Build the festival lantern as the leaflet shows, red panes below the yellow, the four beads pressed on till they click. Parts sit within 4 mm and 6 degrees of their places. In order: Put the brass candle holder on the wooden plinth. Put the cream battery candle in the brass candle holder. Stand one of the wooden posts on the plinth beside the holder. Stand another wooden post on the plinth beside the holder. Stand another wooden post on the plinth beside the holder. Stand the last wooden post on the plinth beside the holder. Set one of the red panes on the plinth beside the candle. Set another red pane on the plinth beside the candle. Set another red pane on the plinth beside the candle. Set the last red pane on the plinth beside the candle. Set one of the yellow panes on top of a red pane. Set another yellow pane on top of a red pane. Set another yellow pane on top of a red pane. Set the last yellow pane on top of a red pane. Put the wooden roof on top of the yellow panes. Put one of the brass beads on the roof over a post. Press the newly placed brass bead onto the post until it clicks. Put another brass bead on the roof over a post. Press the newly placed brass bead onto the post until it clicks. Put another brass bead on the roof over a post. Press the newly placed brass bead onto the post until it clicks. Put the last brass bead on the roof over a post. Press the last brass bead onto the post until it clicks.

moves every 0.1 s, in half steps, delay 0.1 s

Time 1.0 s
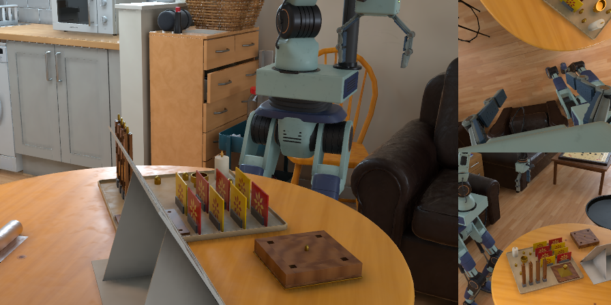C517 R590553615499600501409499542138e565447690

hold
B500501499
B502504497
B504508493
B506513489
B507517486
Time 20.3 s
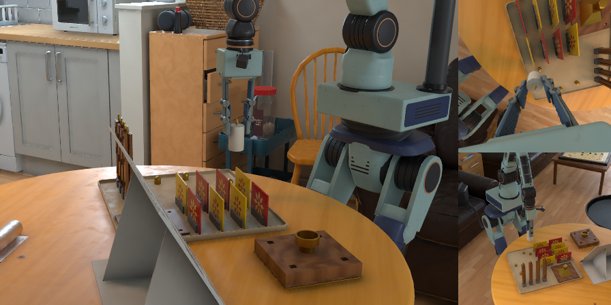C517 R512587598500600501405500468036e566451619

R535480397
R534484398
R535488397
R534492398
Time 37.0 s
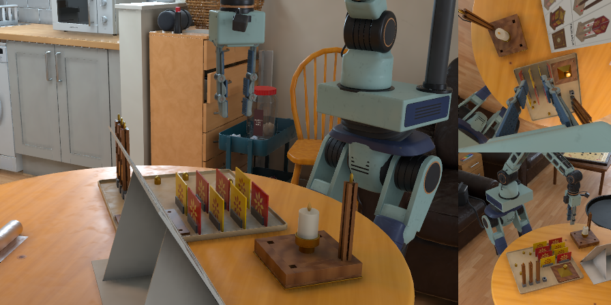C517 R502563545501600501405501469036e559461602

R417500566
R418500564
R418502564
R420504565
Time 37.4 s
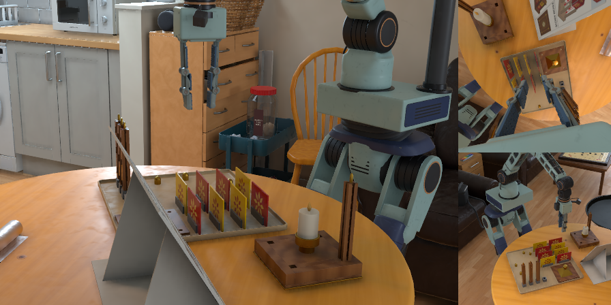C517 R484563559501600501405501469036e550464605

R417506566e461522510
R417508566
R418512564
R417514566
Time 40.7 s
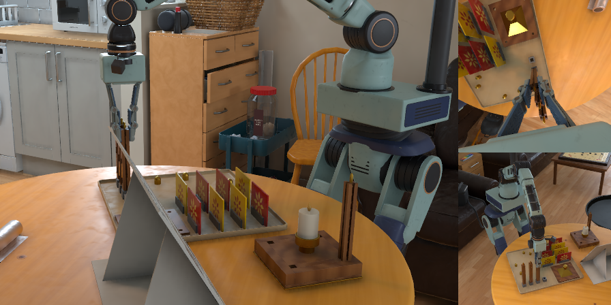C517 R444591591501600501405501469017e522488612

R504444497
R508450493500500500500
R522442475
R538436456
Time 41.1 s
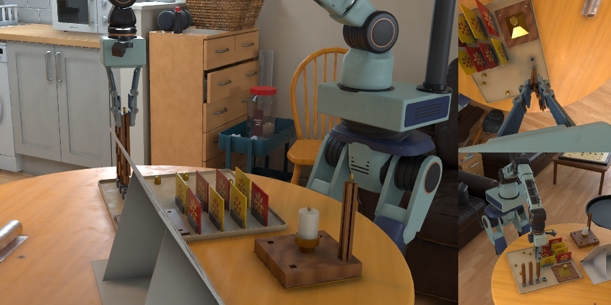C517 R445580589501600500405501469017e526482612

R553444440
R565458430e549462469
R570468424
R572474420
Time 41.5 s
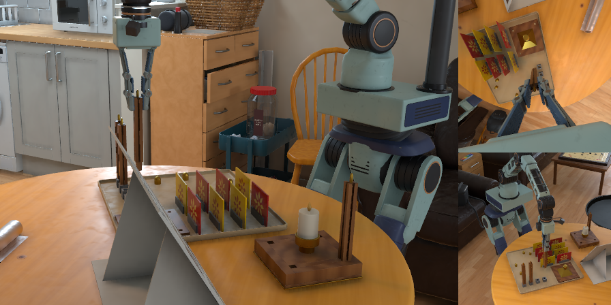C517 R457569576500600500405500469017e536473607

R572484420
R572488420
R573490418
R573492418
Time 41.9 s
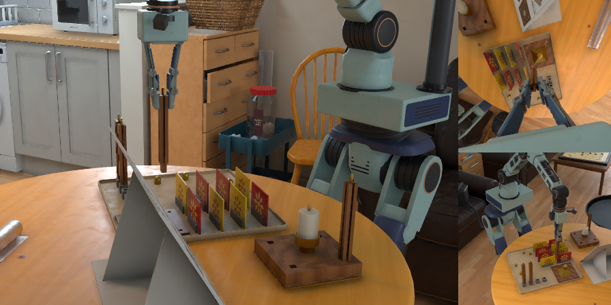C517 R473565558500600501405501469017e545469601

R572498420
R572500420
R572502420
R573504418
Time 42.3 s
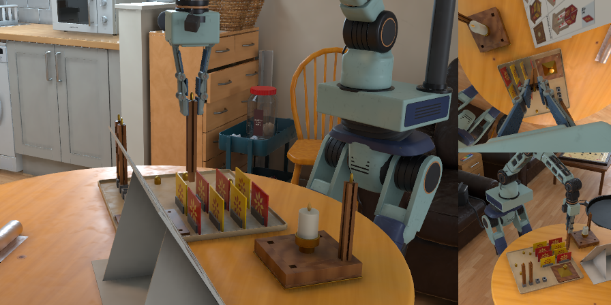C517 R489564541500600501405501469017e552468595

R573506418
R572510420
R575514419
R573514418e532520456
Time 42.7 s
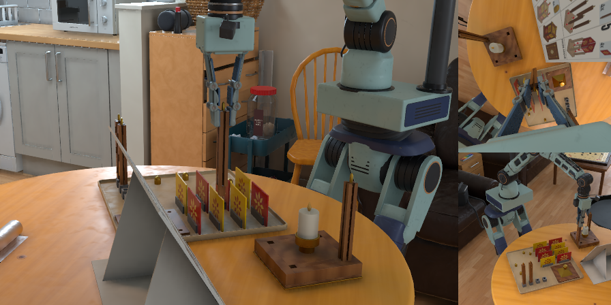C517 R505566523500600501405501469017e558471587

R573516418e530526455
R572522420e526530457
R570528424
R568532425
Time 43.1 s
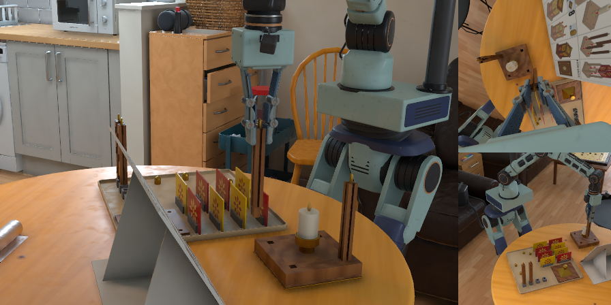C517 R520570506500600501405501469017e564478577

R559540433
R547548448
R530544468
R514532487
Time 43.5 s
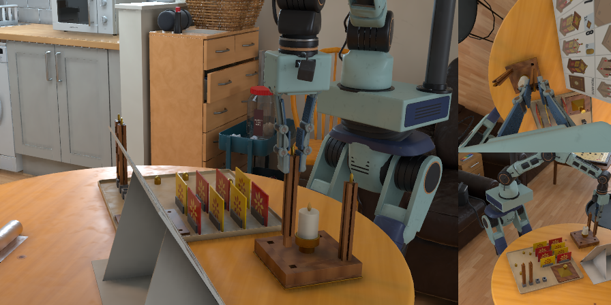C517 R532579493500600502405501469017e567487569

R501514498
hold
hold
R500500500
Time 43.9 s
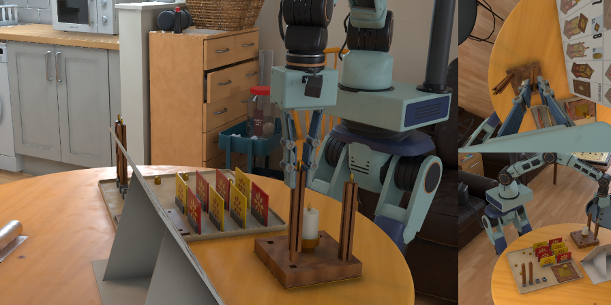C517 R533582492500600501405501469017e567487568

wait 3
R499508502
R497516501
R498520499
R500516500
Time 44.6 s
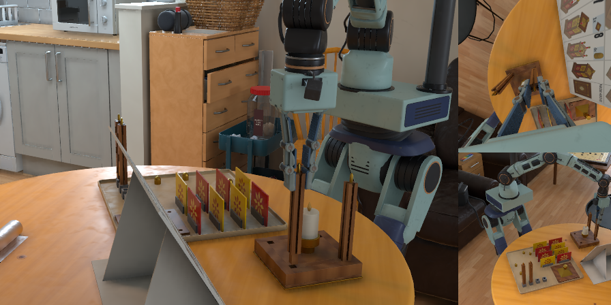C517 R533585492500600501405501469017e566488568

R500510500
hold
hold
R500498500
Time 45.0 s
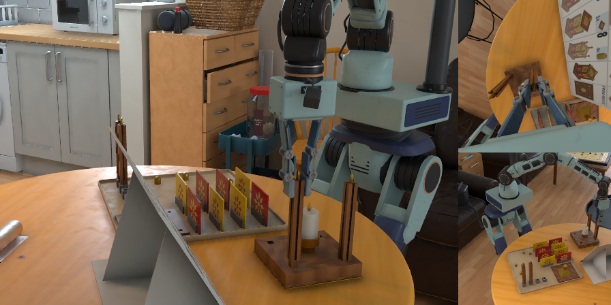C517 R533587492500600501405501469017e566489568

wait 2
R500508500
R500516500
R500522500
R500518500500500500515
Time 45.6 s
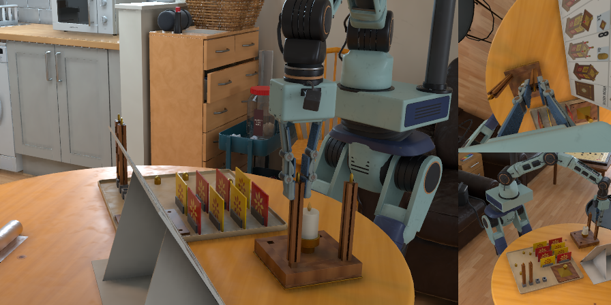C517 R533589492500600501405501469017e566490567

R500512500
hold
hold
hold
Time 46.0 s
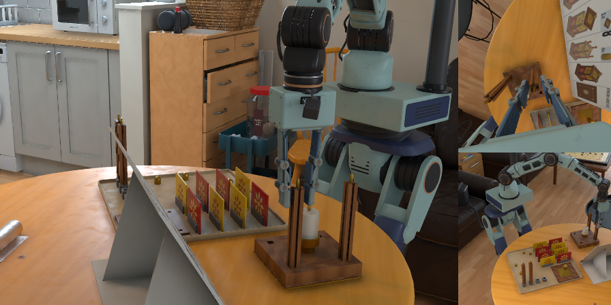C517 R533591492500600501405501469032e566490567

hold
R500476500
R500454500
R500440500
R499440502
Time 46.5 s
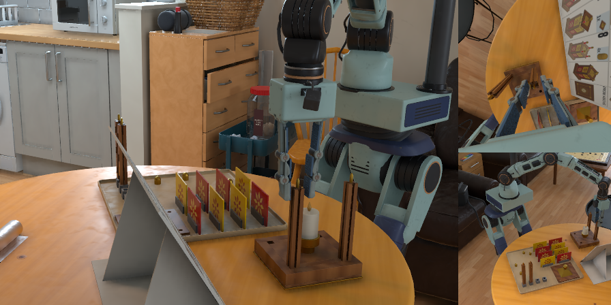C517 R533584492500600501405501469032e566487568

R493448510
R483456520
R466462541
R449464560500500500504
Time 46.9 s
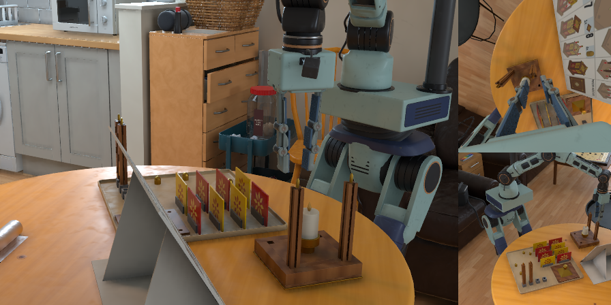C517 R530573495500600501405500469032e566481573

R439470572
R437474576
R433480578
R434484576
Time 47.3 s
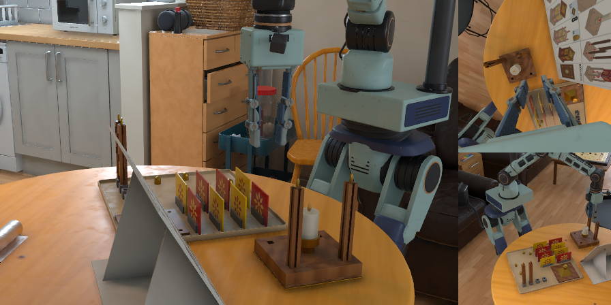C517 R517567511500600500405500469036e561472583

R433488578e485478535
R433488578
R434490576
R433492578
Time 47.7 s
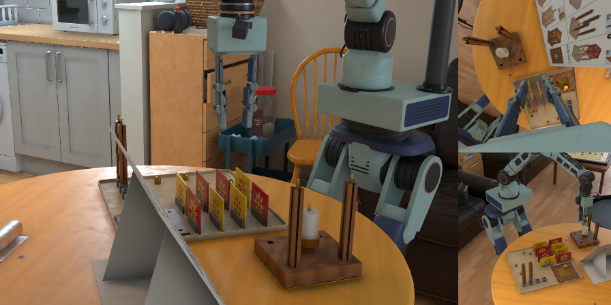C517 R502564528501600500405501469036e557468592

R433494578
R432496580
R433498578
R433498578
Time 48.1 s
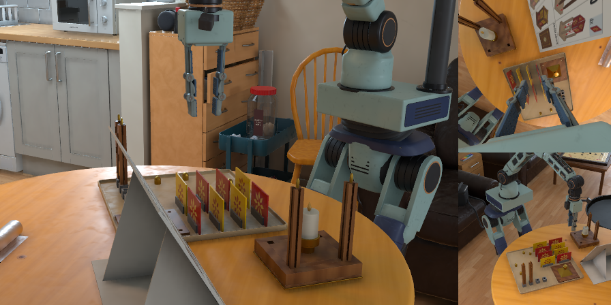C517 R488563545501600500405501469036e551467599

R432498580
R433500578
R432504580
R433506578
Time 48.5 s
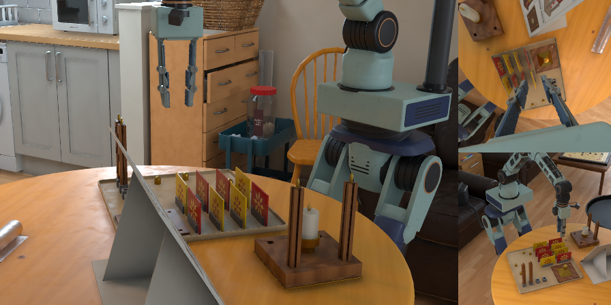C517 R473563562501600500405501469036e544468605

R432506580
R433508578
R433512578
R433514578e460528520
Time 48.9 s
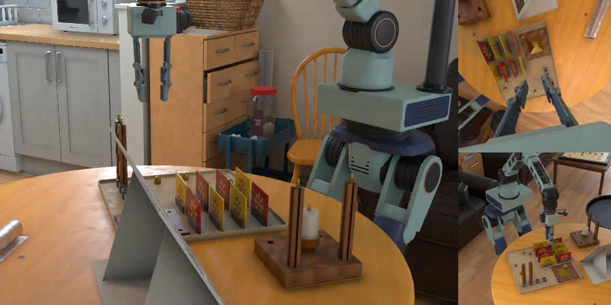C517 R459565579501600500405501469036e535472611

R433520578
R438524574
R448532563
R459538549
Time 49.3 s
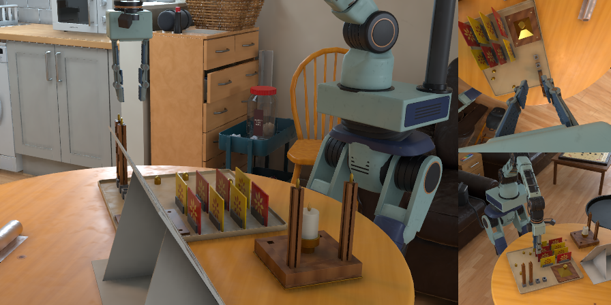C517 R445569596501600500405501469036e526480616

R477538527
R491530509
hold
R500504500
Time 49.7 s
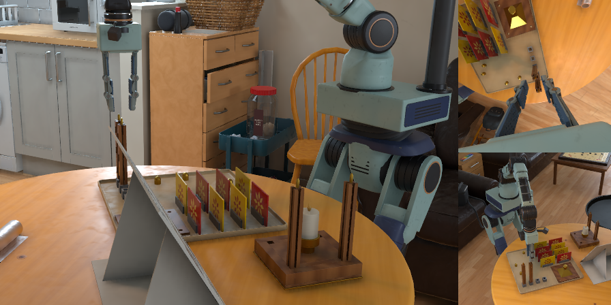C517 R441577601501600500405501469036e523484617

hold
hold
R499516497
R499536497
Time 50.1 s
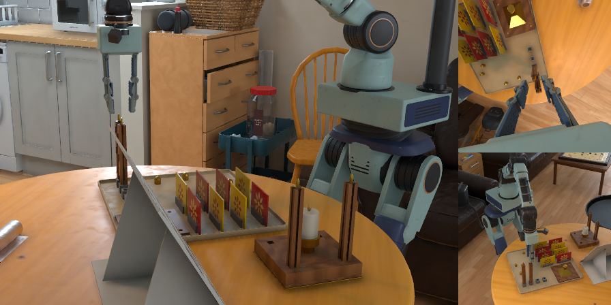C517 R441578601501600500405501469036e523484617

R498550499
R500554500
R500548500
R500538500
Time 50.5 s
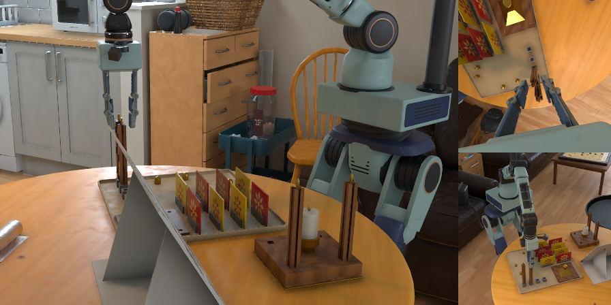C517 R440589600501600500405501469036e520488617

R500522500
hold
R500500500
R502500501500500500464
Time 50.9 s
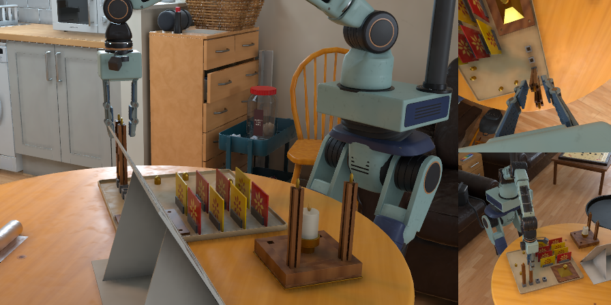C517 R440592600501600500405501469036e520489616

hold
hold
hold
hold
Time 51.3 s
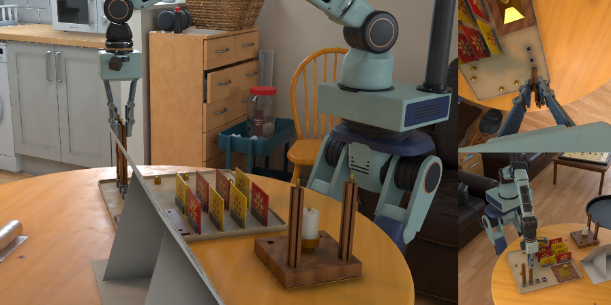C517 R441592600501600500405501469017e520489616

hold
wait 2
R500478500
R500456500
R501446498
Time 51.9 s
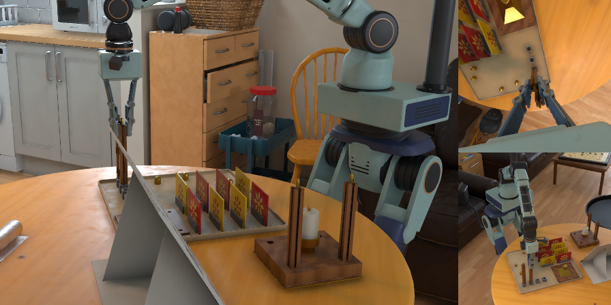C517 R441589600501600500405501469017e521487617

R506452496
R521446486
R539438473
R557438459
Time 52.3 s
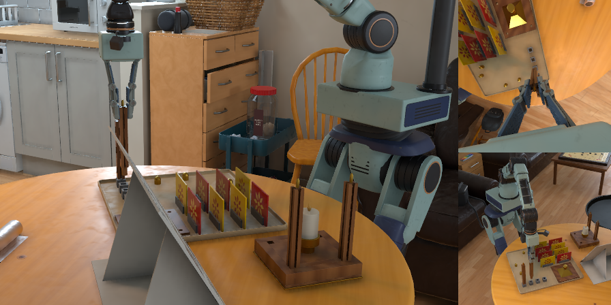C517 R444577598501600500405501469017e526479617

R570448450
R576460447e560450479
R582468445
R583476443
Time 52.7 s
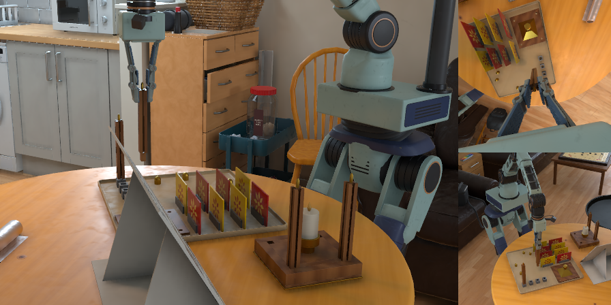C517 R459566588500600500405500469017e540467613

R584480442
R585484440
R585488440
R584492442
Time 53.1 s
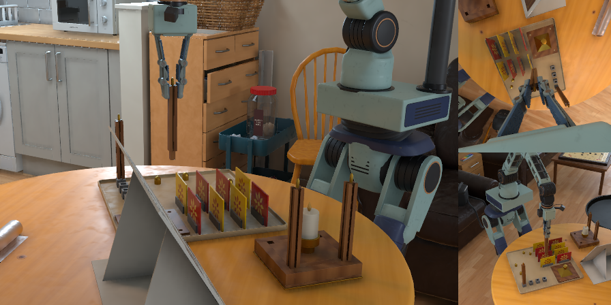C517 R477562575500600500405500469017e552460611

R586494441
R586494441
R585496440
R585502440
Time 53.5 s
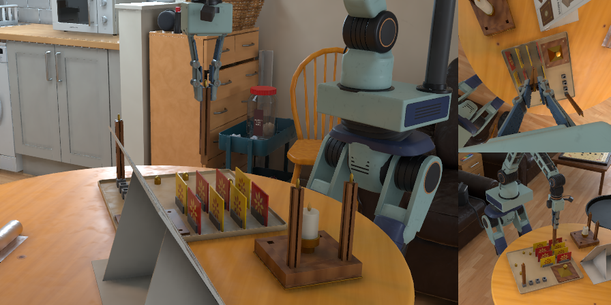C517 R496561562500600501405500469017e562456610

R585504443
R585506443
R585508440
R585514440
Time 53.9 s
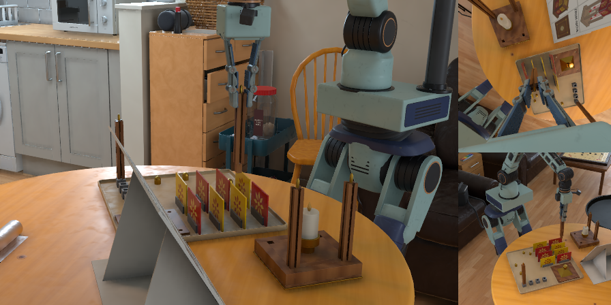C517 R515562550500600501405500469017e568454607

R584516442
R584520442
R581526442
R583534443e523512464
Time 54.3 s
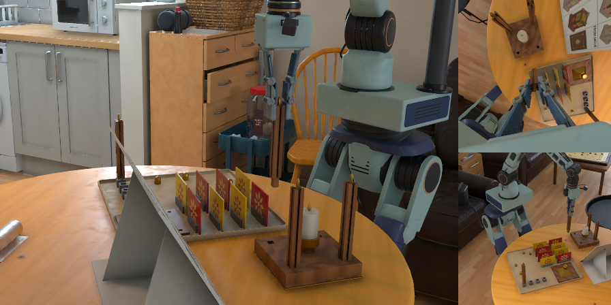C517 R532566537500600501405500469017e573456602

R576542447e523516460
R562552458
R543556468
R524550483
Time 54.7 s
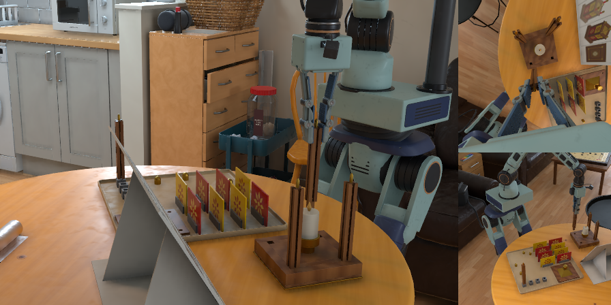C517 R547576527500600501405500469017e576460593

R510536494
R503518499
hold
hold
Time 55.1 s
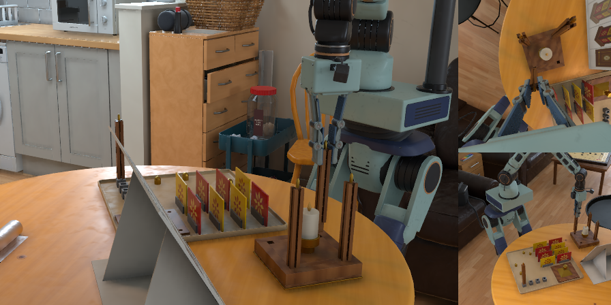C517 R550583525500600501405501469017e576461591

hold
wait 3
R498506499
R498514499
R498518499
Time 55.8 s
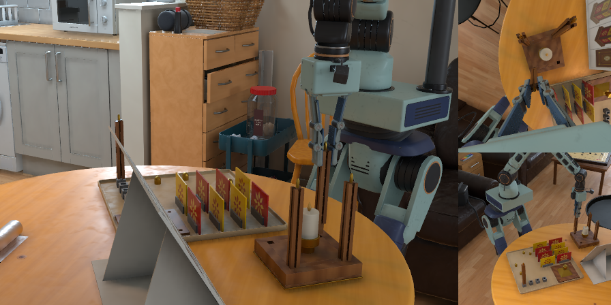C517 R549584525500600501405501469017e575462590

R499518502
hold
R500504500
hold
